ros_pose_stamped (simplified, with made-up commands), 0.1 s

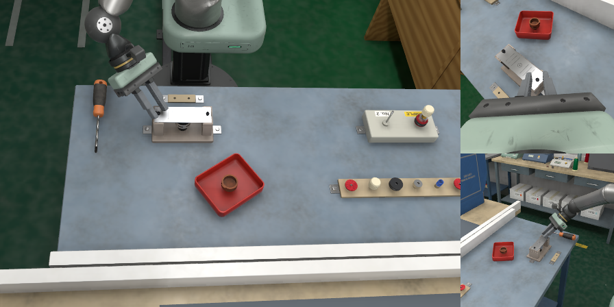R 553 -122 84, 51 52 -68, 71 -71 0, 22. Base. Camera 1269 -106 1067, -51 13 -85, 7 99 10
pose: {position: {x: 0.5533, y: -0.1217, z: 0.0836}, orientation: {x: -0.848, y: -0.350, z: -0.367, w: 0.153}}
gripper: {position: 0.0219}
base: {forward: 0.0000, left: 0.0000, turn_left: 0.000}

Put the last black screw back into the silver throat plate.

pose: {position: {x: 0.5533, y: -0.1217, z: 0.0846}, orientation: {x: -0.848, y: -0.350, z: -0.367, w: 0.153}}
base: {forward: 0.0001, left: 0.0000, turn_left: 0.000}
